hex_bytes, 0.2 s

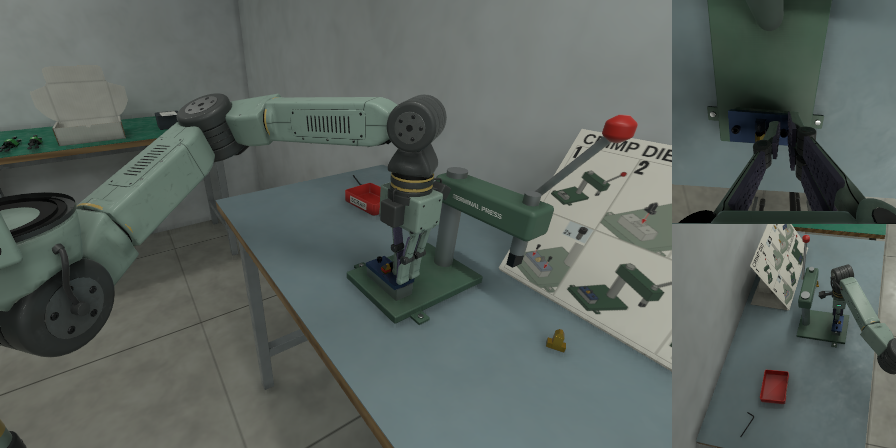R 113 348 494, 1 100 1, 58 0 -82, 10. Base. Camera 416, 0 47 88, 100 1 0

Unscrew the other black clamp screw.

7FE8278087F67E9D33E25800800800
